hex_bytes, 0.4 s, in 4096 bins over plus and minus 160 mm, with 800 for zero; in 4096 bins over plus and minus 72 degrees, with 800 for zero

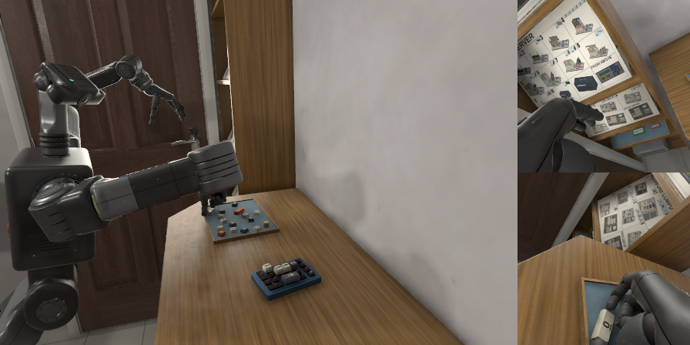R -188 440 1009, -1 100 -1, 24 1 97, 22, tips 17 21 106, 17 73 108, 7 44 74, -10 40 66, -21 39 59. L -354 142 1216, 0 100 0, -87 0 -49, 96, tips 15 12 123, 21 -106 124, 4 -106 125, -13 -107 122, -28 -104 102. Base. Camera 451, -1 29 96, 100 5 0

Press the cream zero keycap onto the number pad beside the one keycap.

7F68088127F27F5800C5D8018148007FE7EB7F58008008008008008008008008007FF7FC802800800800000800800800800800800800800800800800800800800800800800800
